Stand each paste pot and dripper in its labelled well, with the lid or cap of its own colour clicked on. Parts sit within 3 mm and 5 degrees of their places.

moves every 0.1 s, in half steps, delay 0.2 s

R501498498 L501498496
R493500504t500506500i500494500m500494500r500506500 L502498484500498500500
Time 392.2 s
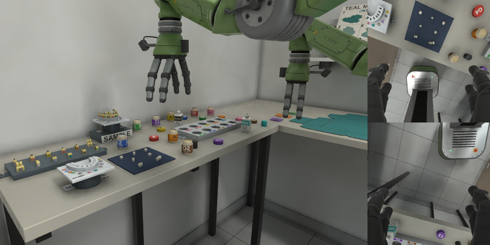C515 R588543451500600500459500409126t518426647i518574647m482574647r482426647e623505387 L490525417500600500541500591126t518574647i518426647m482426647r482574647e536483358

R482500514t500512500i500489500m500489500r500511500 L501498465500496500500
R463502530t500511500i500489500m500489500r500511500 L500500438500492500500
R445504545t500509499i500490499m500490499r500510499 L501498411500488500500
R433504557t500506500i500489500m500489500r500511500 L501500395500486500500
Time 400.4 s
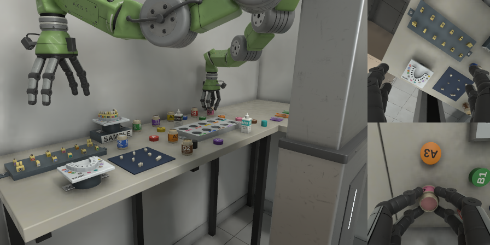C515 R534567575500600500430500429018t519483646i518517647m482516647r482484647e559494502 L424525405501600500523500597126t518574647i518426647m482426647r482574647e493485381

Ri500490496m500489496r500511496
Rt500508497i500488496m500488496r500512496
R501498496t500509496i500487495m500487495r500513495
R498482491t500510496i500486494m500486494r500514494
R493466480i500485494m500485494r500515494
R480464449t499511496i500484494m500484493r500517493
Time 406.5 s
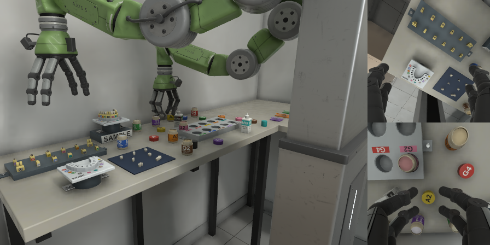C515 R478556496501600500430501429034t518475647i518525647m482525647r482475647e548507461 L424525405501600500523500597126t518574647i518426647m482426647r482574647e493485381

R403506516
R424506513
R448504509
R476502504
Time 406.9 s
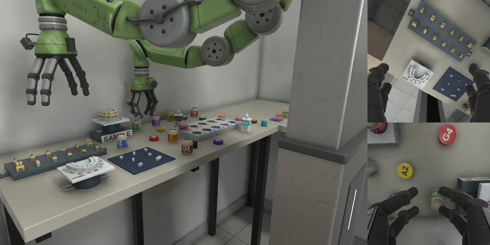C515 R456558500501600500430501429034t518475647i518525647m482525647r482475647e528497468 L424525405501600500523500597126t518574647i518426647m482426647r482574647e493485381

hold
hold
hold
hold
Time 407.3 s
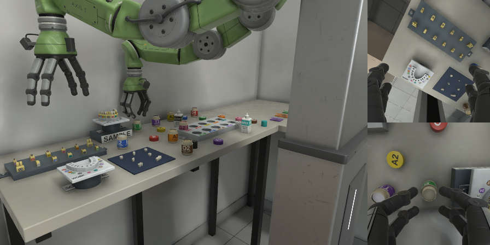C515 R451558501500600500430500429034t518475647i518525647m482525647r482475647e522492470 L424525405501600500523500597126t518574647i518426647m482426647r482574647e493485381

hold
R500500500
R501500502
hold
hold
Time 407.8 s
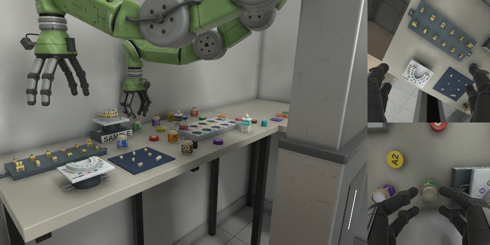C515 R451559501500600500430500429034t518475647i518525647m482525647r482475647e522492470 L424525405501600500523500597126t518574647i518426647m482426647r482574647e493485381

R502498499
R502498499
R503506497
R503522495
R503534495t500506500i500494500m500494500r500506500
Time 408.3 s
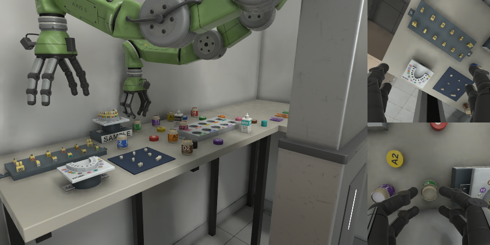C515 R451559501500600500430500429034t518475647i518525647m482525647r482475647e522492470 L424525405501600500523500597126t518574647i518426647m482426647r482574647e493485381

R503540497t500512500i500488500m500489500r500511500
R504532499t500512500i500488500m500488500r500512500
R504518499t500503499i500495499m500495499r500504499
R504508499t500506497i500491496m500490496r500509496
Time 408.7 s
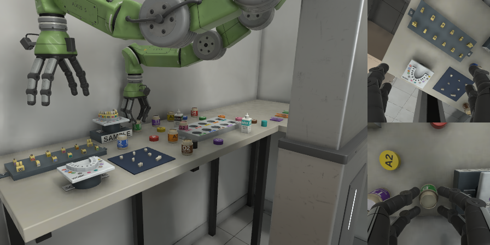C515 R451566500500600500430500429023t518481647i518520647m482520647r482479647e521492470 L424525405501600500523500597126t518574647i518426647m482426647r482574647e493485381

Rt500511495i500484493m500483493r500516493
Rt500513494i500482492m500481492r500519492
hold
Ri500484493
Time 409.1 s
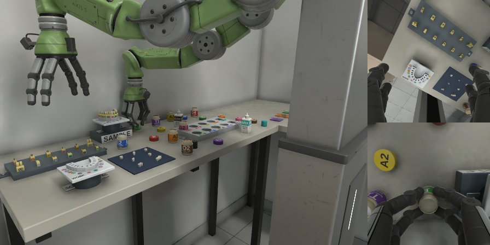C515 R451568500500600501430500429012t519486646i518514646m482515646r482485646e521492470 L424525405501600500523500597126t518574647i518426647m482426647r482574647e493485381

R506492500t499511496
R509474498
R522454494
R548442484
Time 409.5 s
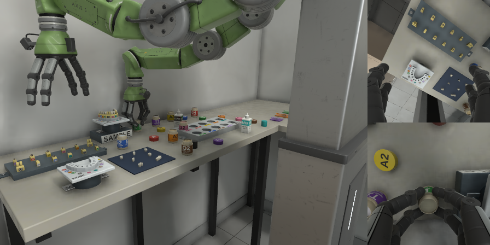C515 R451567500500600500430500429010t519487645i518513646m482514646r482485645e522493470 L424525405501600500523500597126t518574647i518426647m482426647r482574647e493485381

R575448474
R593466469
R602482467
R602488465
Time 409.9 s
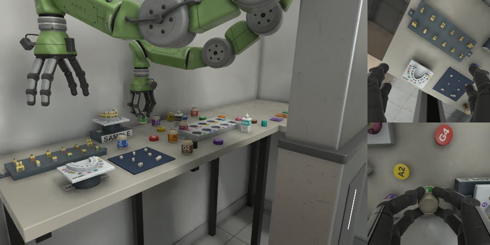C515 R460557497499600501430500429010t519487646i518513646m482514646r482485645e532500466 L423525405501600500523500597126t518574647i518426647m482426647r482574647e493485381

R602488465
R602488465
R602490465
R602490465
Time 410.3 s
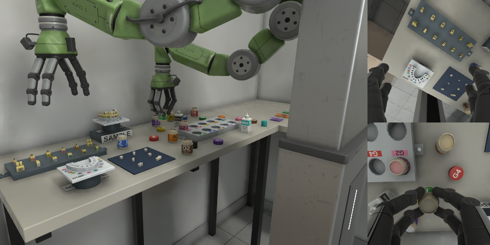C515 R482553490499600501430500429010t519487646i518513646m482514646r482485645e551508458 L424525405501600500523500597126t518574647i518426647m482426647r482574647e493485381

R598500466
R589518470
R568534479499500498500
R537544487
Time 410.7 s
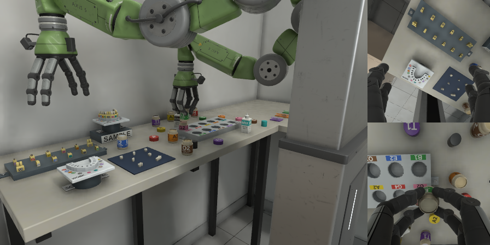C515 R503552482499600501430500429010t519487646i518513646m482514646r482485645e570511450 L424525405501600500523500597126t518574647i518426647m482426647r482574647e493485381

R512536495 L500500500
hold
hold
R502498499
